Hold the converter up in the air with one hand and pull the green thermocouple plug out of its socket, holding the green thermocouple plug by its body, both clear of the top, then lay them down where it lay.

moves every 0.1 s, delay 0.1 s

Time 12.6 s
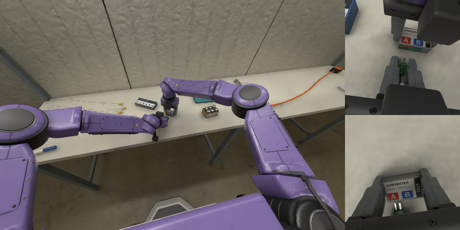C548 R496636375504599513594501467054e559563319 L487635363526564572594500467015e412555286

hold
hold
R500500500500500500520 L500500500500500501519
hold
hold
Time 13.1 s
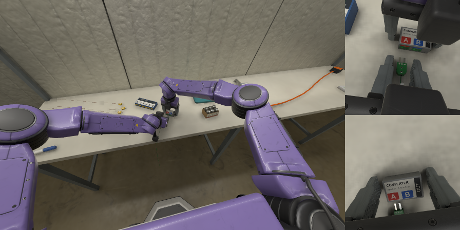C549 R496636375504599513594500467074e559563319 L487635363526565572594500466034e412555286

L500500500
R500499500500500500510 L500499500500500500506
R499493499 L500493499
R500484499500500500509 L499484497500500500525
R500470499 L498470493
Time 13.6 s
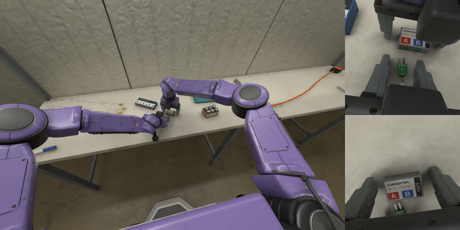C549 R496635375504599513594500467093e559563319 L487634362525565572594500466054e412554286

R500458499 L496458489500500500529
R499452499 L496451486
R499451499 L495451485
R499459499 L496460487
R500470499 L496471490
